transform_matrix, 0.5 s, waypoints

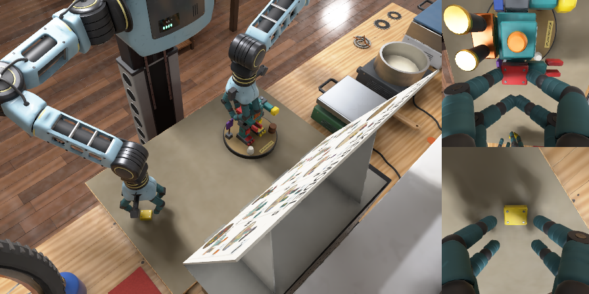R 404 -372 908, 0 0 -100, -65 -76 0, 44, tips 19 -30 131, 19 30 131, -19 30 131, -19 -30 131. L 411 -32 1039, -3 0 -100, 100 5 -3, 25, tips 19 19 130, 19 -22 131, -19 -5 125, -19 5 125. Base. Camera 853 -526 1796, -42 40 -81, 67 74 2
right matrix: 0.764 -0.645 0.001 0.404 -0.645 -0.764 0.004 -0.372 -0.002 -0.004 -1.000 0.908; gripper: 0.044; thumb: 0.019 -0.030 0.131; index: 0.019 0.030 0.131; middle: -0.019 0.030 0.131; ring: -0.019 -0.030 0.131
left matrix: -0.047 0.998 -0.031 0.411 0.999 0.047 -0.002 -0.032 -0.001 -0.031 -1.000 1.039; gripper: 0.025; thumb: 0.019 0.019 0.130; index: 0.019 -0.022 0.131; middle: -0.019 -0.005 0.125; ring: -0.019 0.005 0.125
base: 0.000 0.000 0.000

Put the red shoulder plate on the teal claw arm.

right gripper: 0.045; thumb: 0.019 -0.031 0.131; middle: -0.019 0.031 0.131
left matrix: -0.047 0.998 -0.030 0.410 0.999 0.047 -0.003 -0.032 -0.001 -0.030 -1.000 1.023; gripper: 0.010; thumb: 0.019 -0.006 0.119; index: 0.019 0.020 0.106; middle: -0.019 0.017 0.111; ring: -0.019 -0.016 0.111
